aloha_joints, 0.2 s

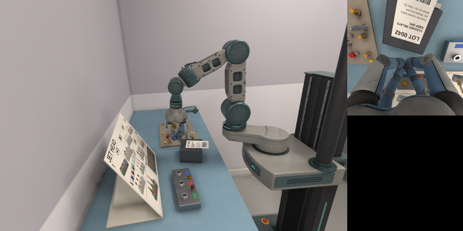R joints 26 -23 -5 129 5 53 -55, 492 -103 127, 5 -5 -100, 65 76 -1, 8, tips 0 -13 157, 15 0 157, 0 14 157, -12 0 157. Torso joints 593. Base. Camera 521 764 568, -2 -94 -35, -100 5 -6
[0.450, -0.407, -0.084, 2.253, 0.081, 0.922, -0.968, 0.05, 0.000, -0.013, 0.157, 0.015, 0.000, 0.157, 0.000, 0.014, 0.157, -0.012, 0.000, 0.157, 0.593, 0.000, 0.000, 0.000]

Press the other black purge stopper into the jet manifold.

[0.334, -0.445, -0.145, 2.316, 0.091, 0.928, -0.824, 0.00, 0.000, -0.005, 0.152, 0.002, 0.000, 0.149, 0.001, -0.001, 0.149, 0.002, 0.000, 0.149, 0.593, 0.000, 0.000, 0.000]
